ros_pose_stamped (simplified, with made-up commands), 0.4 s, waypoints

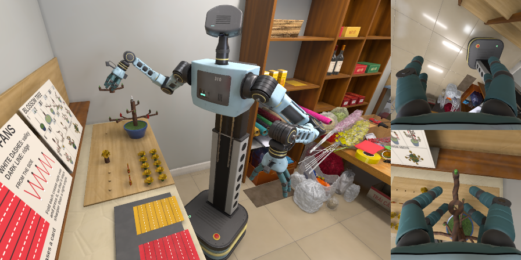R 311 -640 395, 60 -23 -76, -35 -94 0, 46, tips 19 -31 131, 19 31 131, -19 21 130, -19 -21 130. L 260 396 216, 0 0 -100, 0 -100 0, 112, tips 19 66 131, 19 -66 131, -19 -66 131, -19 66 131. Base. Camera 897 556 751, -68 -57 -47, -65 76 2
right_pose: {position: {x: 0.3105, y: -0.6395, z: 0.3950}, orientation: {x: 0.924, y: -0.169, z: 0.338, w: 0.061}}
right_gripper: {position: 0.0464}
right_thumb: {thumb_x: 0.0186, thumb_y: -0.0312, thumb_z: 0.1306}
right_index: {index_x: 0.0186, index_y: 0.0314, index_z: 0.1307}
right_middle: {middle_x: -0.0186, middle_y: 0.0208, middle_z: 0.1302}
right_ring: {ring_x: -0.0186, ring_y: -0.0209, ring_z: 0.1302}
left_pose: {position: {x: 0.2596, y: 0.3964, z: 0.2158}, orientation: {x: 1.000, y: 0.000, z: -0.001, w: 0.000}}
left_gripper: {position: 0.1117}
left_thumb: {thumb_x: 0.0186, thumb_y: 0.0661, thumb_z: 0.1310}
left_index: {index_x: 0.0186, index_y: -0.0661, index_z: 0.1310}
left_middle: {middle_x: -0.0186, middle_y: -0.0661, middle_z: 0.1310}
left_ring: {ring_x: -0.0186, ring_y: 0.0661, ring_z: 0.1310}
base: {forward: 0.0000, left: 0.0000, turn_left: 0.000}

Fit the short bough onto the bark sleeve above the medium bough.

right_pose: {position: {x: 0.1974, y: -0.6198, z: 0.3804}, orientation: {x: 0.914, y: -0.219, z: 0.332, w: 0.079}}
right_gripper: {position: 0.0460}
right_thumb: {thumb_x: 0.0186, thumb_y: -0.0310, thumb_z: 0.1306}
right_index: {index_x: 0.0186, index_y: 0.0309, index_z: 0.1307}
right_middle: {middle_x: -0.0186, middle_y: 0.0044, middle_z: 0.1243}
right_ring: {ring_x: -0.0186, ring_y: -0.0045, ring_z: 0.1242}
left_pose: {position: {x: 0.2592, y: 0.3968, z: 0.2158}, orientation: {x: 1.000, y: 0.000, z: 0.000, w: 0.000}}
base: {forward: -0.0001, left: -0.0001, turn_left: 0.000}
